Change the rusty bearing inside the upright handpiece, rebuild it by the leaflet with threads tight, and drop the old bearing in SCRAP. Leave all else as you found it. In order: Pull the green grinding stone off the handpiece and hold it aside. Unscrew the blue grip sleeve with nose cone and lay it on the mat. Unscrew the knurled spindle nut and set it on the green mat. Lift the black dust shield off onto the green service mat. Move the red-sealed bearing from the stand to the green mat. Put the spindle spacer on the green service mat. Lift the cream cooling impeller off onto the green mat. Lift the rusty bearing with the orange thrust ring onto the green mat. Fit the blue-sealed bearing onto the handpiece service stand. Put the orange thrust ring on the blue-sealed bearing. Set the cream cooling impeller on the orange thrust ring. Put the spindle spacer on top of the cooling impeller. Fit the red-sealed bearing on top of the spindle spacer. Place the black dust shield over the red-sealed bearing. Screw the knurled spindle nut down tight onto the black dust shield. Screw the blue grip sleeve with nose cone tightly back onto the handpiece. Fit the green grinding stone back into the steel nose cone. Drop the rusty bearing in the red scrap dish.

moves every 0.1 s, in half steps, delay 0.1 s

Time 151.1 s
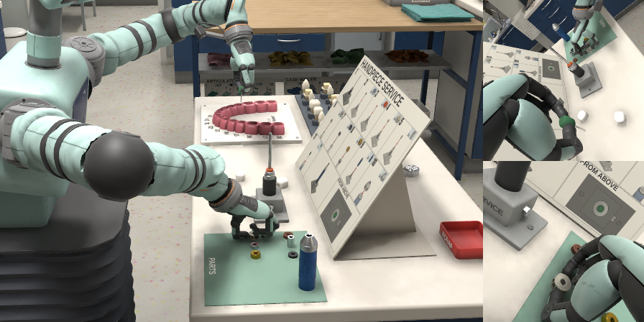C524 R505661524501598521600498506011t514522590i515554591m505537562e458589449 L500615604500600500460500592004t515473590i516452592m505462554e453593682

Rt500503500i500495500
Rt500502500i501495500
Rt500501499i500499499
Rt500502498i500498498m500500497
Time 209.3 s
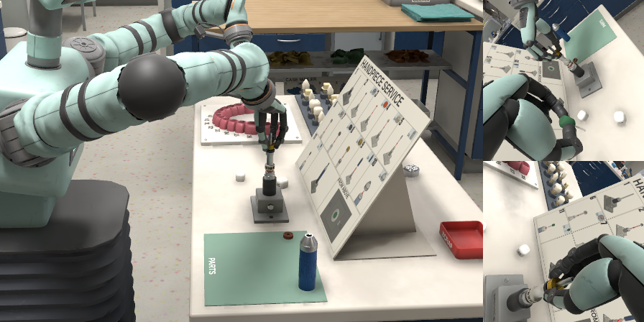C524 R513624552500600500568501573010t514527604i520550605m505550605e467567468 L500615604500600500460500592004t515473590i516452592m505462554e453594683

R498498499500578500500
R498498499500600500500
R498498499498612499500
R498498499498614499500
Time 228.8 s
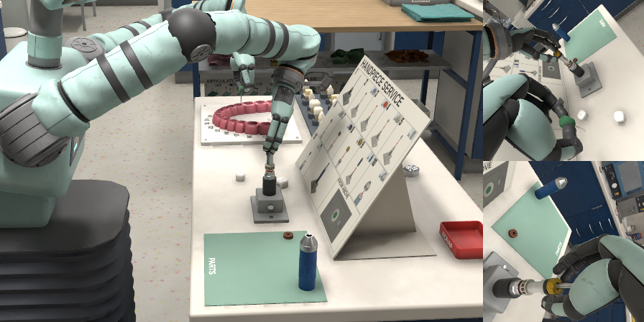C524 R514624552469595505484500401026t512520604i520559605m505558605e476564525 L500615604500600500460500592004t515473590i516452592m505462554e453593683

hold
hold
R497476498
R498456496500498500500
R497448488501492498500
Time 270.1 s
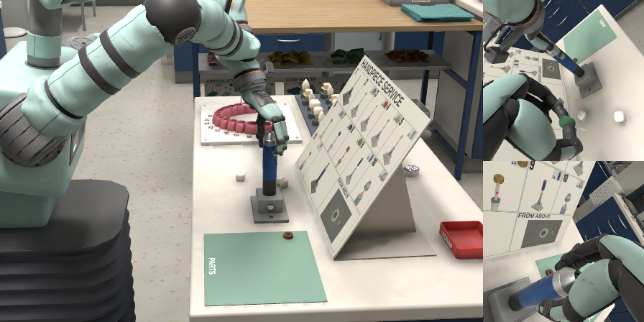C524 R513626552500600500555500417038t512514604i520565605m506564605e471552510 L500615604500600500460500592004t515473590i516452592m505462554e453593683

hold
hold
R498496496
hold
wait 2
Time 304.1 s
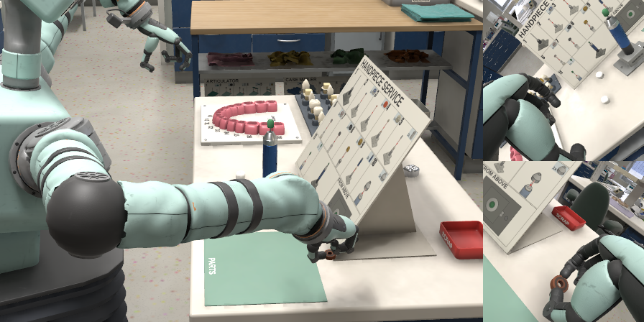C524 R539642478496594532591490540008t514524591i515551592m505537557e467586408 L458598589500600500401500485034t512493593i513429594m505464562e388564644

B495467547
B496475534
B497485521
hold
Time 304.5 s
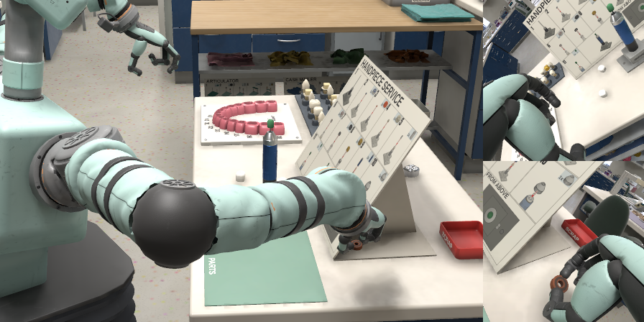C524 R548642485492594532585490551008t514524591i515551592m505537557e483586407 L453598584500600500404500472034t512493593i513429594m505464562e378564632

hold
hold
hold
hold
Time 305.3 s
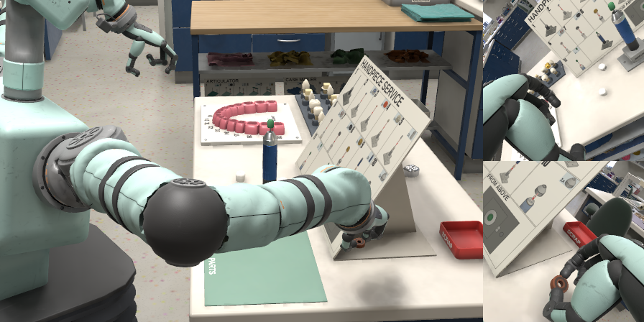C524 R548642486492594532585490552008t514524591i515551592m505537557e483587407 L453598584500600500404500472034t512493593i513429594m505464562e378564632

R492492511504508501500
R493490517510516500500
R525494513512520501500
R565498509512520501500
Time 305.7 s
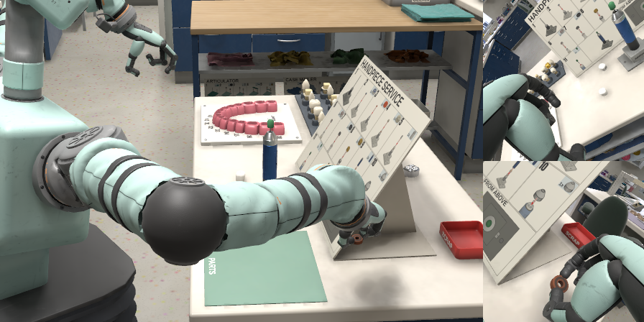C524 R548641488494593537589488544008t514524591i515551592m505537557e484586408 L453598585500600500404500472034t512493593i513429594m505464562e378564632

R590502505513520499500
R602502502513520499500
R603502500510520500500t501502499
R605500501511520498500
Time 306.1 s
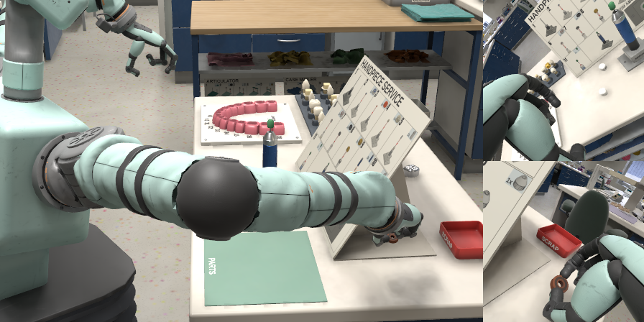C524 R568642490499589545594486530008t514524591i515551592m505537557e497581418 L453599585500600500404500472034t512493593i513429594m505464562e378564632

R604500503511522498500t501503498m500500499
R601502506511520498500i500495498
R586506520508516499500m500500498
R569508534506512499500
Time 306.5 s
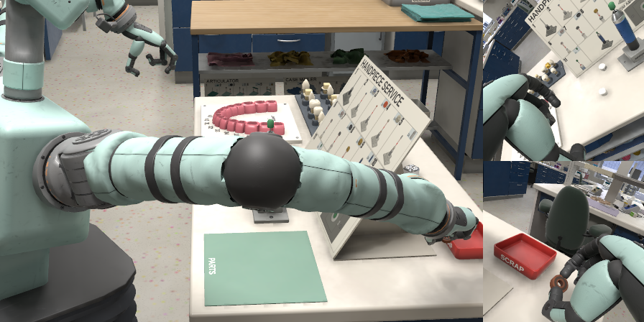C524 R591643492505585552598485515007t516524591i515551592m505537556e508583431 L453598585500600500404500472034t512493593i513429594m505464562e378564632

R552508547i501495498
R538510557e538530557
R532510562
R530510561
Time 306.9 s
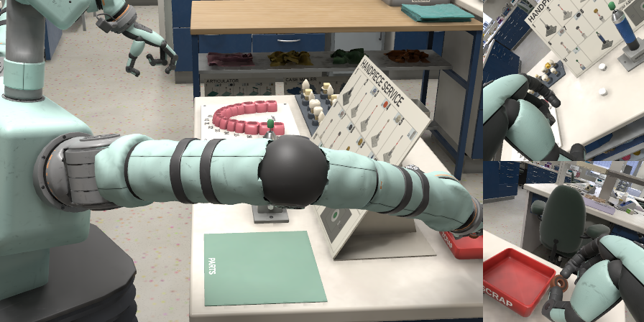C524 R602646503507584553598484511007t516524591i515551592m505537555e516589443 L453599585500600500404500472034t512493593i513429594m505464562e378564632

R526508556
R521506547
R510502527
Rt499502499
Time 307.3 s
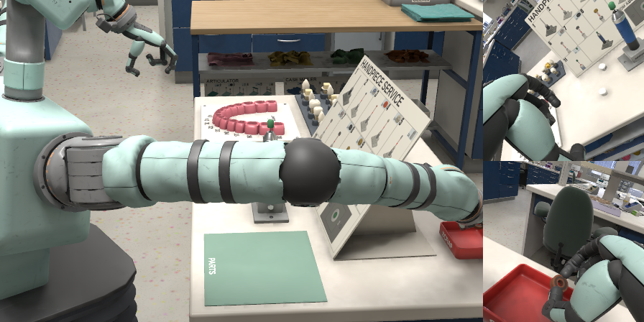C524 R607649514507584553598484511007t516524590i515551592m505537555e520593453 L453599585500600500404500472034t512493593i513429594m505464562e378564632

Rt499501499i501497498
Rm500500501
R496498499i500496498m500500502
R496508499
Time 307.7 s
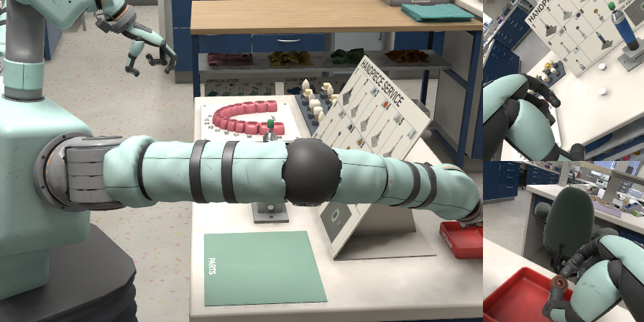C524 R608649514508584553598484511008t515524590i515552592m505537555e520593453 L452598585500600500404500472034t512493593i513429594m505464562e378564632

R497516498
R497518498
R497518498i501497499
R496508499t500501500i500499500
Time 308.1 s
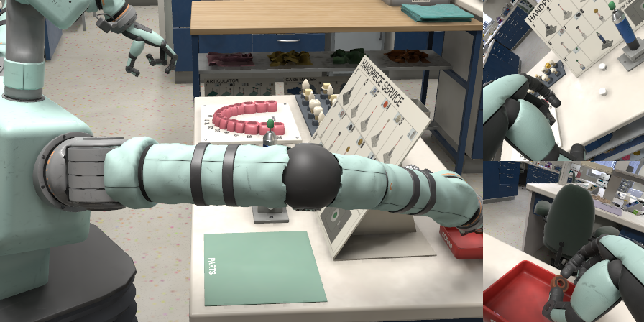C524 R608653513508584553598484511008t515524590i515552592m505537557e521596453 L453599585500600500404500472034t512493593i513429594m505464562e378564632

R496500499t500499500i500501500
Rt500498500i500501500
Rt500497500i500502500
Rt500497500i500502499
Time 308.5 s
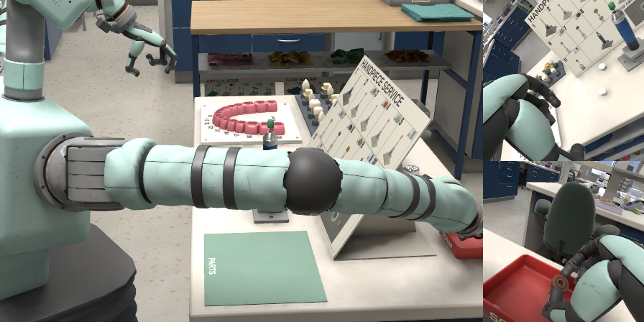C524 R608654513508584553598484511010t515523591i515553592m505537557e521597453 L453598585500600500404500472034t512493593i513429594m505464562e378564632

Rt499496500i499504500
Rt499499500i499505500m500500502
Ri499503500m500500504
Rm500500504
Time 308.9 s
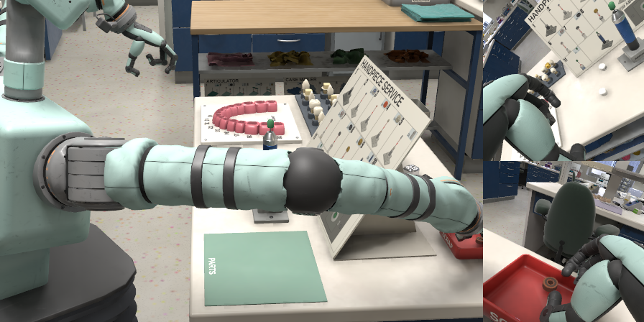C524 R608654513508584553598484511015t514519591i514557592m505537558e521597453 L453599585500600500404500472034t512493593i513429594m505464562e378564632

Rt500501500m500500504
hold
hold
R497474500
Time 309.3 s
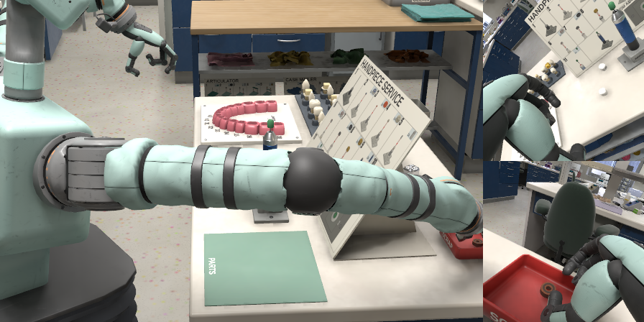C524 R608654513508584553598484511014t514520591i514558592m505537562e521597453 L453599585500600500404500472034t512493593i513429594m505464562e378564632

R496452499
R489444487
R479448470
R466466444
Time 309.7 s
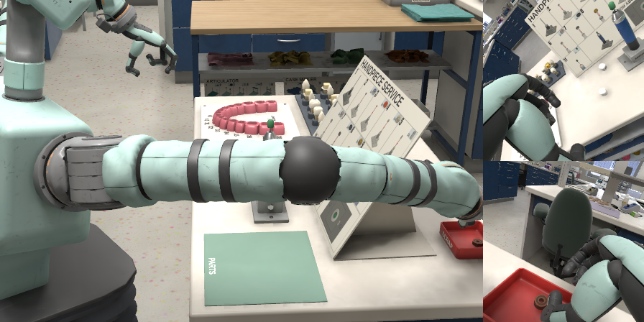C524 R606644510508584553598484511014t514521591i514558592m505537562e518590448 L453599585500600500404500472034t512493593i513429594m505464562e378564632

R454486420
R441494414500498500500
R430492423497496500500t500498500i500503500
R415484444494492501500t499492500i499508499
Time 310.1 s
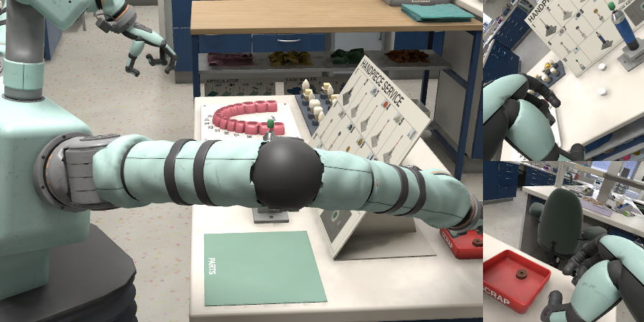C524 R594642493508584553598483512015t514520591i514558592m505537562e509584430 L453598584500600500404500472034t512493593i513429594m505464562e378564632

R402476465492486501500t499488502i499513502
R395474479490484503500t499484508i499516508
R394472486489484502500i499512507
R396472487490486500500
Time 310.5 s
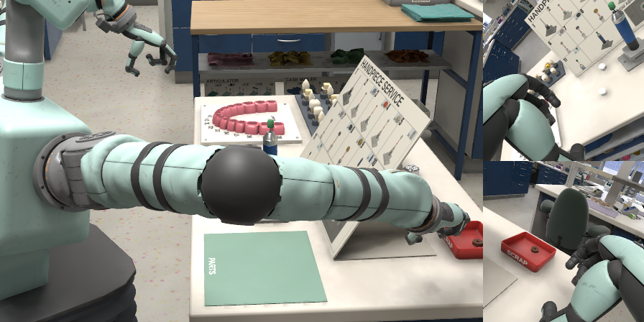C524 R573638486503588548596485523038t513505597i513575598m505537562e494581416 L453598585500600500404500472034t512493593i513429594m505464562e378564632

R402474486492486501500i500501501
R419478489493488503500e450510464
R440482494493490503500
R467490498
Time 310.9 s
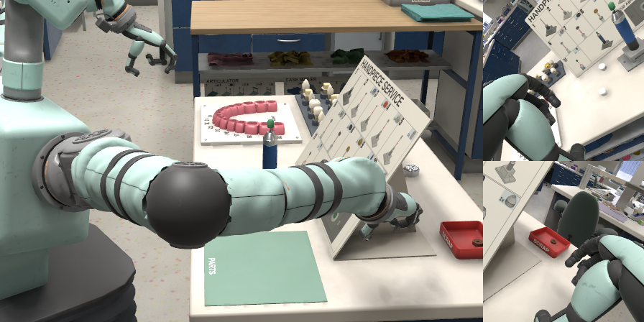C524 R556633483499590543594486531041t513503599i512576599m505537562e482583407 L452598585500600500404500472034t512493593i513429594m505464562e378564632

R487494501
hold
hold
hold
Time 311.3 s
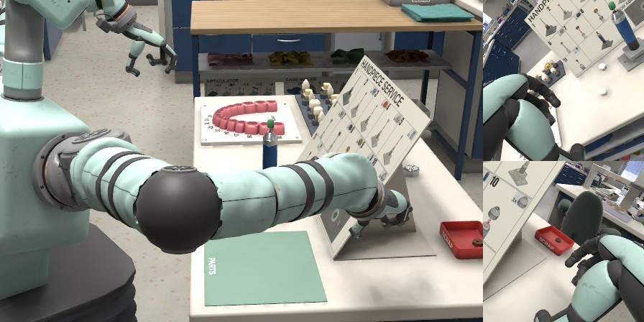C524 R555633484498591542594487532041t513503599i512576599m505537562e481583407 L453599585500600500404500472034t512493593i513429594m505464562e378564632

hold
hold
hold
hold
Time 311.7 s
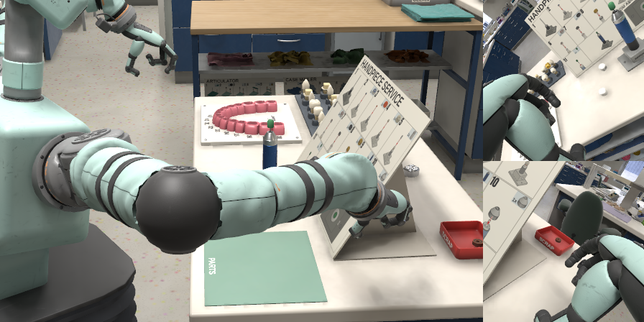C524 R555633483498591542594487532041t513503599i512576599m505537562e481583407 L453598585500600500404500472034t512493593i513429594m505464562e378564632

hold
hold
hold
hold
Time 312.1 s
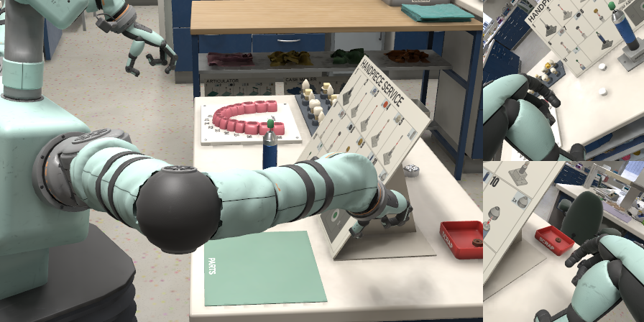C524 R555633483498591542594487532041t513503599i512576599m505537562e482583407 L453599585500600500404500472034t512493593i513429594m505464562e378564632

done
